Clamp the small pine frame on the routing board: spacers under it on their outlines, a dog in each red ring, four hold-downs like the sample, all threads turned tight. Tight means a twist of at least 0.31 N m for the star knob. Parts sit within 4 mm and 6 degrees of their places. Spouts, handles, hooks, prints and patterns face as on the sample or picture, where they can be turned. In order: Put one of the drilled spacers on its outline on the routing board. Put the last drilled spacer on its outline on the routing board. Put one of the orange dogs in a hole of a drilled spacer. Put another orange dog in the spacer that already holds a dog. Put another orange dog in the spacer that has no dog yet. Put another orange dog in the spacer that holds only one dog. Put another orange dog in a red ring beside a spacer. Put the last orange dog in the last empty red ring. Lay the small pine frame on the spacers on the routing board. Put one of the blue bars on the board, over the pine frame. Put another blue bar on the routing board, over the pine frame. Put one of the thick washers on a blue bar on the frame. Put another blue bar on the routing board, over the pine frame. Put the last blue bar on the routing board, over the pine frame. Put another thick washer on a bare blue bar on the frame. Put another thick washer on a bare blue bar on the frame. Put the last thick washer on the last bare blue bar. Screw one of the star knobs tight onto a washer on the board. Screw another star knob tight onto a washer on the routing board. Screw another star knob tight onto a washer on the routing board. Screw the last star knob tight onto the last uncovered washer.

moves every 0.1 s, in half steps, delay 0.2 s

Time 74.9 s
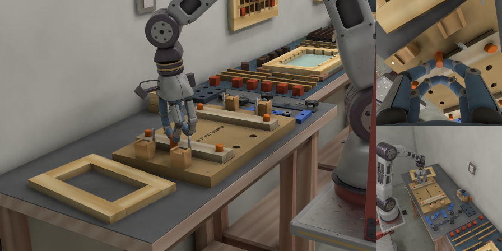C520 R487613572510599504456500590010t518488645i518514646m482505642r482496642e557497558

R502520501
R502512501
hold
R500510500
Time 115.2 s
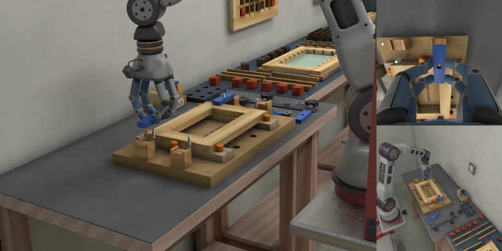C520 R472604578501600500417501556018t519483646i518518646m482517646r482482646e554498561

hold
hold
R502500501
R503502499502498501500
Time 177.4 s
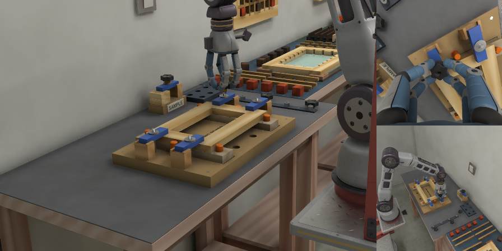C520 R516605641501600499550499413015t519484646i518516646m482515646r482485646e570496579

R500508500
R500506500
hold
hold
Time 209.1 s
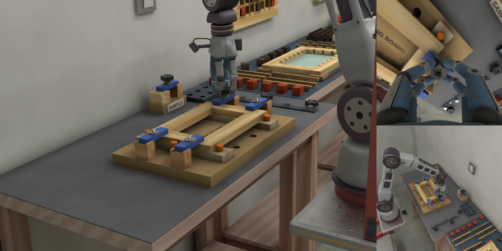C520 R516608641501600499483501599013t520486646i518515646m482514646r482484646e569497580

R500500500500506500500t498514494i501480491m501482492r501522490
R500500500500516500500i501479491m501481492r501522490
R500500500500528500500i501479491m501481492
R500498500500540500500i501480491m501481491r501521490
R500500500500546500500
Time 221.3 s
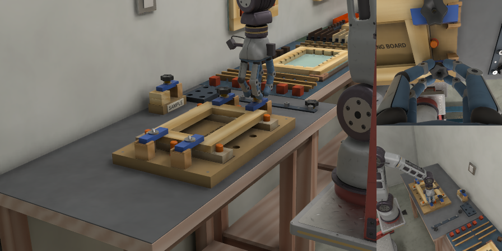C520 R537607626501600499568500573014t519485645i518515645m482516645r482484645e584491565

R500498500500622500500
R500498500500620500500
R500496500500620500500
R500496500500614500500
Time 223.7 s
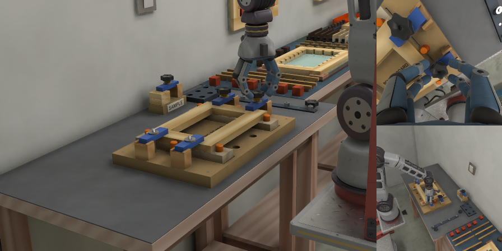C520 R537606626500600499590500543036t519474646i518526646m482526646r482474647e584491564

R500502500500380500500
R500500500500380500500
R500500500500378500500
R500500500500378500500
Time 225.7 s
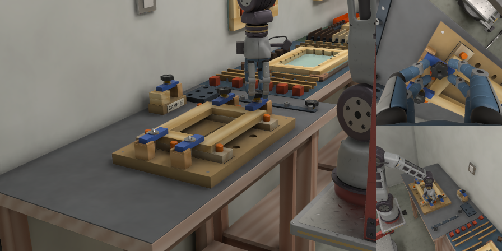C520 R537606626500600500512500401035t519474646i518525646m482525647r482475647e585491564

hold
hold
R500500500500504500500m500498500r500502500
R500500500500510500500t500504501i500496501m500495500r500505500
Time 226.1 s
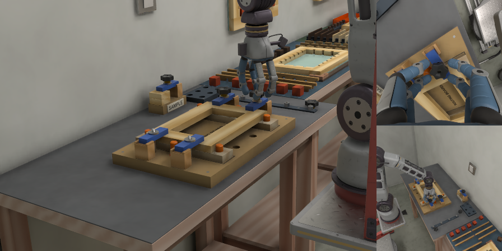C520 R537606626500600500543500410035t519474646i518525646m482525647r482475647e585491564

R500500500500526500500t500508501i500492501m500492500r500509500
R500500500500544500500t500510500i500489500m500490500r500510500
R500500500500576500500t500505500i500494500m500495500r500505500
R500500500500602500500t500505500i500494500m500499500r500500499
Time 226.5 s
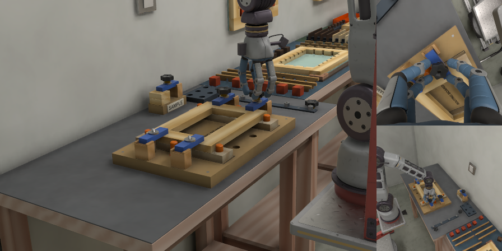C520 R537606626500600500535500406028t519478647i518522647m482521647r482479647e585491564

R500502500500616500500t500503499i500495498m500495498r500505498
R500502500500620500500t500508497i500489496m500488496r500512496
R500500500500622500500t500511495i500483493m500482493r500518493
R500500500500620500500i500484493
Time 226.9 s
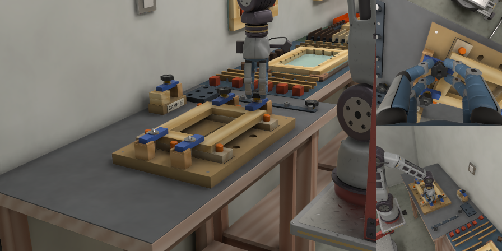C520 R537606626500600500470500405017t519483647i518517647m482518647r482483646e585491564

R500500500500620500500i500484493
R502500501500620500500
R502500501500620500500
R500500500500620500500
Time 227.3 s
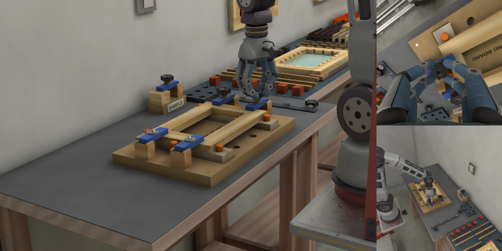C520 R537607626501600500408501462014t519485646i518515646m482515646r482484646e584491564

R500500500500620500500
R500500500499622502500
R502500501499622502500
R500500500500620500500
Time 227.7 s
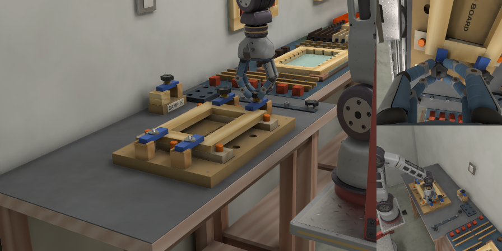C520 R537607626501600500411501546014t519485646i518515646m482515646r482484646e584491564

R500500500500620500500
R500500500500620500500
R500500500500620500500
R500500500500620500500
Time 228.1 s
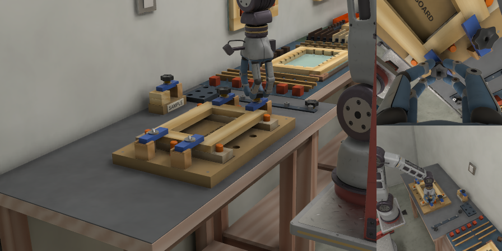C520 R537607626501600500478500598014t519485646i518515646m482515646r482484646e584491564

R500500500500620500500
R500500500500620500500
R500502500500620500500
R500502500500622500500
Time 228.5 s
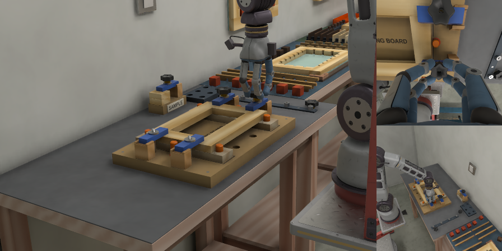C520 R537607626501600499560500580014t519485646i518515646m482515646r482484646e584491564

R500500500500622500500
R500500500500620500500
R500502500500620500500
R500502500500612500500
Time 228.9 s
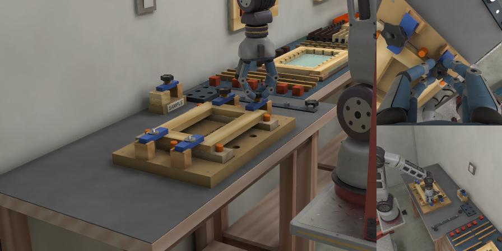C520 R537607626500600499600500505014t519485646i518515646m482515646r482484646e584491564

R500502500500572500500
R500502500500528500500
hold
hold
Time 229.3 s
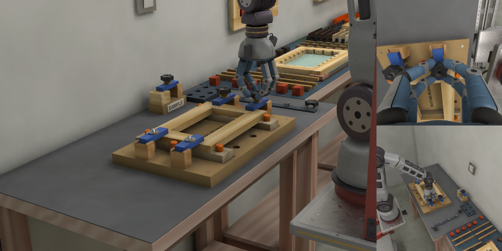C520 R537607626500600499578500437014t519485646i518515646m482515646r482484646e584491564

R500500500501496498500t499507497i500488495m500488495r500512495
R500500500501492498500t500502499i500496499m500496499r500504499
R500502500500482500500t500499500i500501500m500501500r500500501
R500502500500466500500r500499500
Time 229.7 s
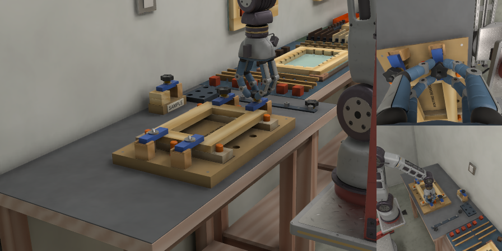C520 R537607626500600500576499435014t519485646i518515646m482515646r482484646e584491564

R500502500500430500500t500499500m500501500
R500502500500398500500t500499500i500500499m500501500
R500502500500382500500t500497500i500502500m500503500r500498500
R500502500500378500500t499492500i500507500m500508500r500493500
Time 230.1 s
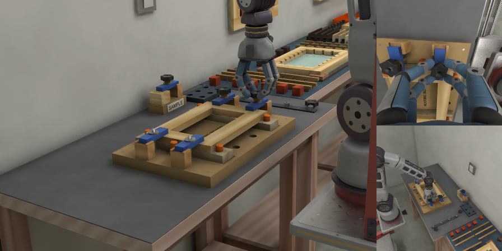C520 R537607626501600500591499459018t519484646i518517647m482517646r482482647e584491564

R500500500500378500500t499490500i500510500m500511500r500491500
R500500500500378500500t499493500i500507500m500508500r500494500
R500500500500378500500t500498500i500503500m500503500r500498500
R500500500500380500500
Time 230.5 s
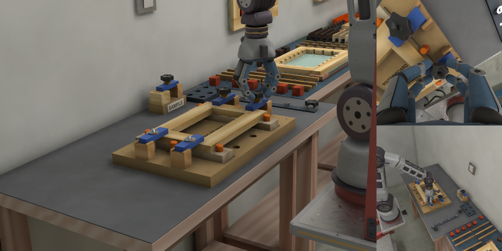C520 R537607626501600500590500543031t519476646i518523646m482523646r482477647e584491564

R500500500500380500500i500499500m500499500
R500500500500378500500
R500500500500378500500
R500500500500378500500
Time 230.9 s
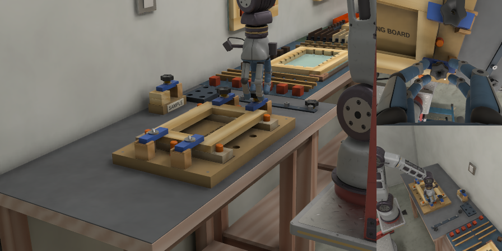C520 R537607626501600500525500597036t519474646i518526646m482526646r482474647e584491564

R500500500500378500500
R500500500500380500500
R500500500500380500500
R500500500500378500500
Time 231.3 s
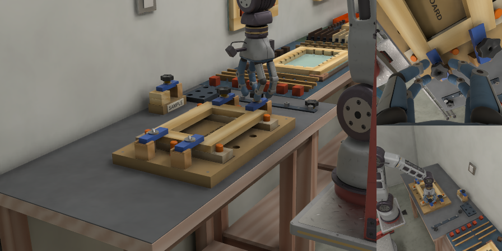C520 R537607626501600500441500581036t519474646i518526646m482526646r482474647e584491564

R500500500500378500500
R500500500500378500500
R500500500500378500500
R500500500501380498500
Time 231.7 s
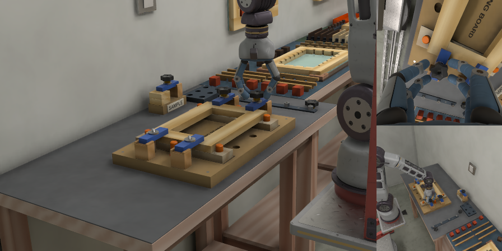C520 R537607626500600500401500517036t519474646i518526646m482526646r482474647e584491564

R500500500501380498500
R500500500500378500500
R500500500500378500500
R500500500500378500500
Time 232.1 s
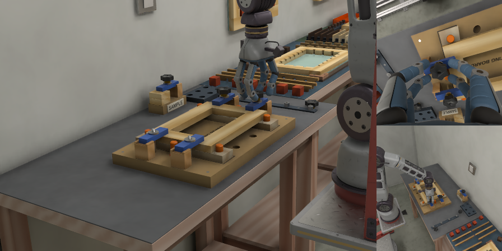C520 R537607626501600500431501427036t519474646i518526646m482526646r482474647e584491564

R500500500500378500500
R500500500500388500500
R500500500500428500500
R500500500500472500500
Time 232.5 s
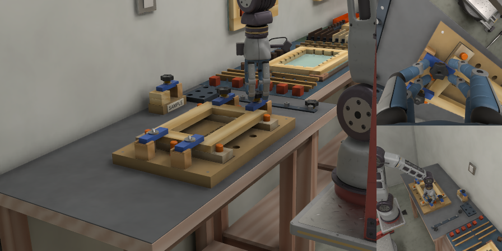C520 R537607626500600500513500401036t519474646i518526646m482526646r482474647e584491564

hold
hold
R500500500500504500500t500501500i500499500m500499500r500502500
R500500500500510500500t500504500i500495500m500495500r500505500
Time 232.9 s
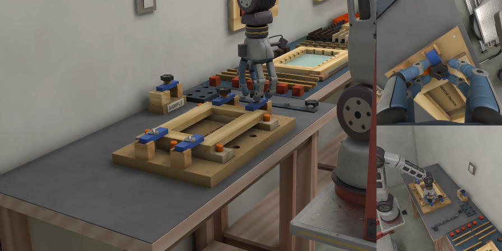C520 R537607626500600500543500410036t519474646i518526646m482526646r482474647e584491564

R500500500500526500500t500508500i500492500m500492500r500508500
R500500500500544500500t500510500i500489500m500490500r500510500
R500500500500576500500t500506500i500495500m500496500r500505500
R500500500500602500500t500504500i500495500m500495500r500501500
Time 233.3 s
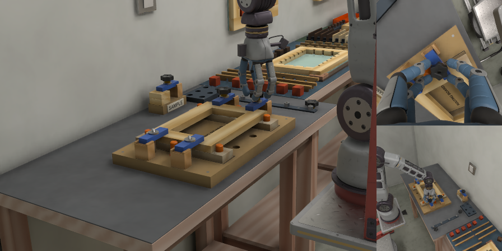C520 R537607626500600500535500406027t519478646i518522646m482522646r482479647e584491564

R500500500500616500500t500503499i500496498m500495498r500505498
R500500500500620500500t500507497i500489496m500489496r500511496
R500500500500620500500t500511495i500484493m500484493r500517493
R500500500500620500500i500484493
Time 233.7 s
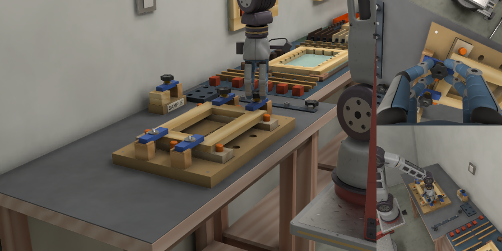C520 R537607626500600500470500405018t519483647i518517647m482518647r482482647e584491564

R500500500500622500500i500485494
R500498500500622500500m500485494
R500498500500620500500
R500498500500620500500
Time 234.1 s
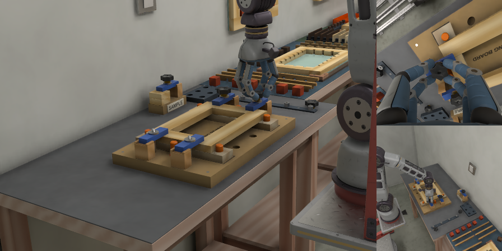C520 R537607626501600500407501462015t519484646i518515646m482516646r482485646e584491564

R500498500499620502500
R502498501499620502500
R502498501500620500500
R500498500500620500500
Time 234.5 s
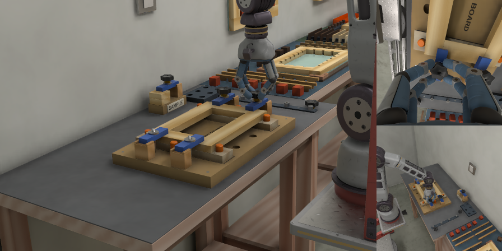C520 R537607626501600500407501536015t519484646i518515646m482516646r482484646e584491564

R500498500500620500500
R500498500500620500500
R500498500500620500500
R500498500500622500500
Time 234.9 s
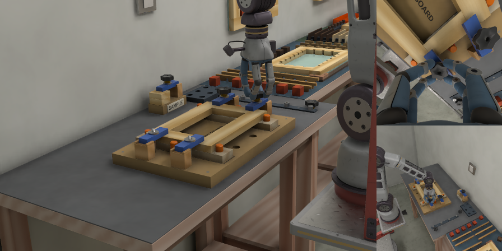C520 R537607626500600500467501595015t519484646i518515646m482516646r482485646e584491564

R500498500500622500500
R500498500500620500500
R500498500500620500500
R500498500500620500500
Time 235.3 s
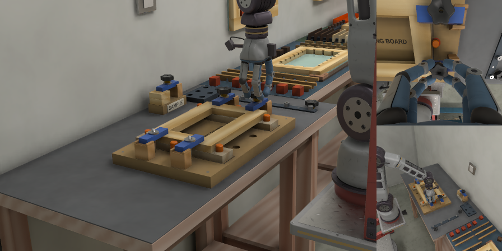C520 R537607626501600499561500579015t519484646i518515646m482516646r482485646e584491565

R500498500500620500500
R500498500500620500500
R500498500500620500500
R500498500500612500500
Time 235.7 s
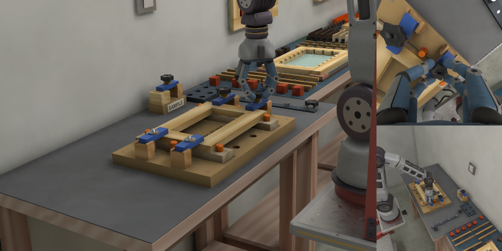C520 R537607626500600499600500505015t519484646i518515646m482516646r482485646e584491565

R500498500500572500500
R500498500500528500500
R500498500500506500500
hold
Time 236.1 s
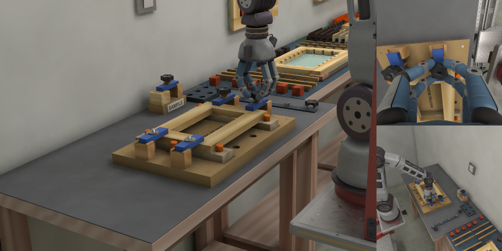C520 R537608626500600500578500437015t519484646i518515646m482516646r482485646e584491564

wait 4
R500496500
hold
hold
R500496500500496500500t499507497i501489496m501488496r501511496
R500496500500492500500t500502499i500496499m500496499r500504499
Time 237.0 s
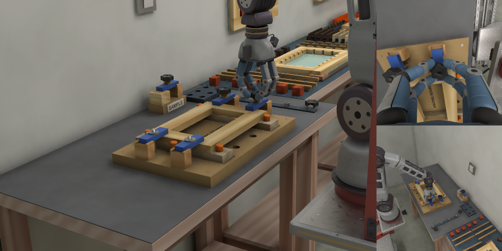C520 R537607626500600500576500435015t519484646i518515646m482516646r482485646e584491564

R500498500500482500500t500499500i500501500m500501500r500499500
R500498500500466500500
R500498500500432500500t500499500m500501500
R500498500500400500500t500499500i500500499m500501500r500500499
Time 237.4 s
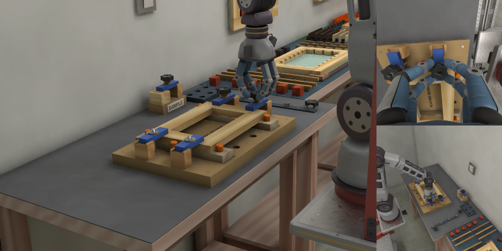C520 R537607626500600500582500443018t519483646i518517647m482517646r482483647e584491564

R500500500500384500500t500497500i500502500m500503500r500498500
R500500500500378500500t500493500i500507500m500508500r500493500
R500500500500378500500i500508500m500509500r500492500
R500500500500378500500i500506500m500505500r500494500
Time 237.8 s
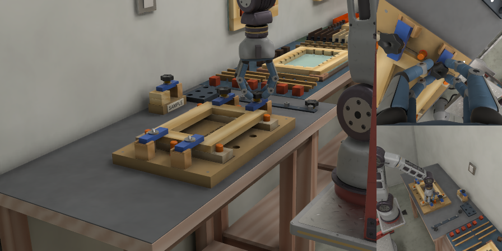C520 R537607626500600499599500511023t519481646i518520646m482520646r482481646e584491564

R500500500500378500500t499498500i500502500r500498500
R500500500500378500500
R500500500500380500500
R502500501500380500500
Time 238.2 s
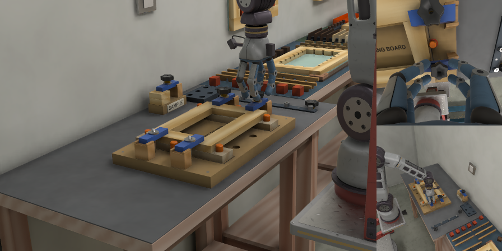C520 R537607626501600499555500584035t519475646i518526646m482526646r482474646e584491564

R502500501500378500500
R500500500500378500500
R498500499500378500500
R500500500500378500500
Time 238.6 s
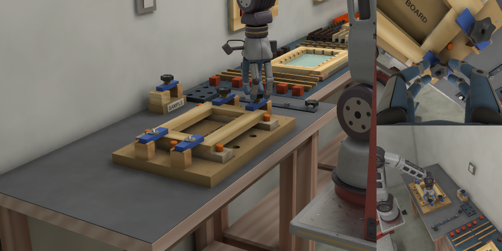C520 R537607626501600500471500596035t518475646i518526646m482526646r482474646e584491564

R500500500500380500500
R500500500500380500500
R500500500500378500500
R500500500500378500500
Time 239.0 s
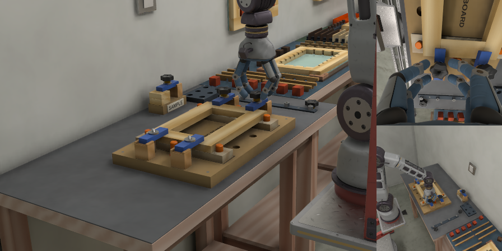C520 R537607626501600500408500539035t518475646i518526646m482526646r482474646e584491564

R500500500500378500500
R500500500500380500500
R500500500500380500500
R500500500501378498500
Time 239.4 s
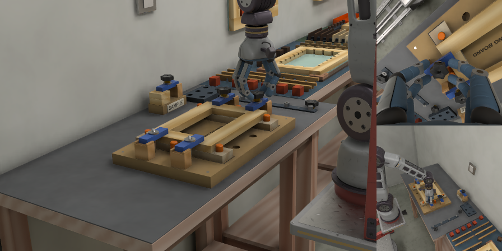C520 R537607626500600500412500453035t518475646i518526646m482526646r482474646e584491564

R500500500501378498500
R500500500500378500500
R500500500500378500500
R501500498500388500500
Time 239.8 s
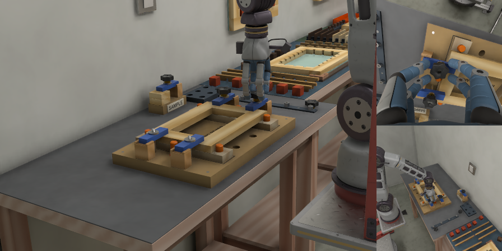C520 R537607626501600500479500402035t518475646i518526646m482526646r482474646e584491564

R501500498500428500500
R500500500500472500500
hold
hold
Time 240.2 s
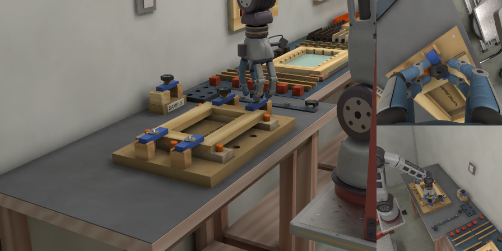C520 R537607626500600500543500410035t518475646i518526646m482526646r482474646e584491564

hold
hold
R500502500
hold
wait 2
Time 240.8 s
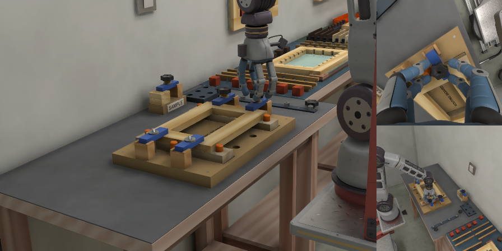C520 R537607626501600500543500410035t518475646i518526646m482526646r482474646e584491564

R500500500500504500500t500502500i500497500m500497500r500503500
R500500500500510500500t500506500i500493500m500494500r500506500
R500500500500524500500t500509500i500490500m500491500r500509500
R500500500500544500500t500510500i500490500m500489500r500510500
R500500500500576500500t500502500i500495499m500495499r500505499
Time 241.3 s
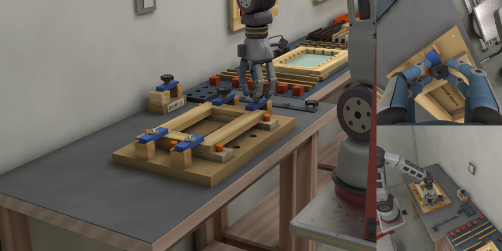C520 R537607626501600500538500408027t518479646i518522647m482522646r482478646e584491564

R500500500500602500500t500505497i500491496m500491496r500509496
R500502500500616500500t500506497i500490496m500490496r500510496
R500500500500620500500r500509497
R500498500500620500500t500506498i500490496m500490496r500510496
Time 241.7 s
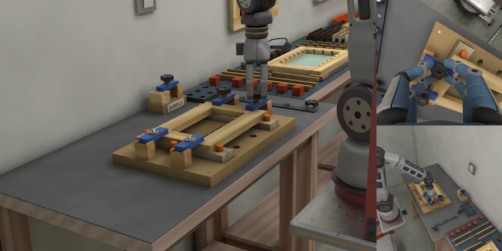C520 R537607626501600500480500402016t518483646i518516646m482517646r482484646e584491564

R500500500500620500500t500507497i500489495m500488495r500512495
R500500500500620500500t500509497i500487495m500487495r500513495
R500498500500620500500
R500498500500622500500t500508497
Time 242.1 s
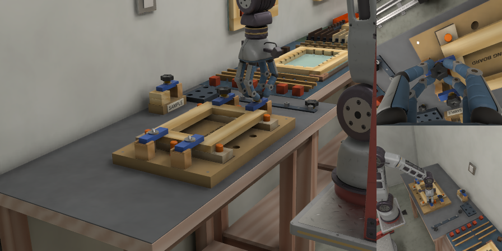C520 R537608626501600500412501452015t518484645i518515645m482516645r482484645e584491564

R500498500500622500500
R500498500500620500500
R502500501500620500500
R502500501500620500500
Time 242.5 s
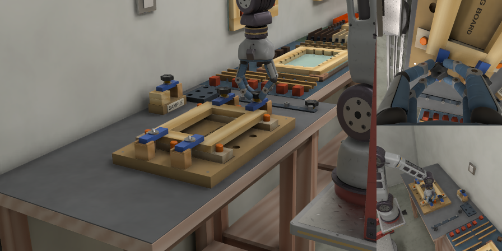C520 R537608626501600500407501536015t519484645i518515646m482516645r482484645e584491565

R500498500500620500500
R500498500500620500500
R500498500500620500500
R500498500502620501500
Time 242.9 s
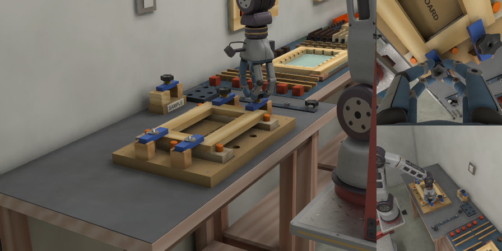C520 R537608626501600499467501595015t519484645i518515646m482516645r482484645e584492565

R500498500502620501500
R500498500500622500500
R500498500500622500500
R500500500500620500500
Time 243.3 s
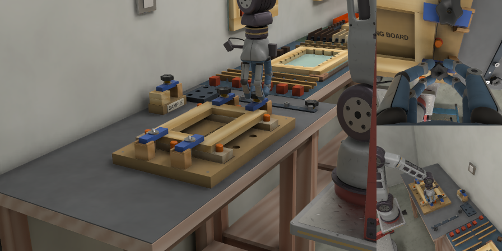C520 R537608626500600500551500586015t519484645i518515646m482516645r482484645e584491565

R500498500500620500500
R500498500500620500500
R500498500500620500500
R500498500500620500500
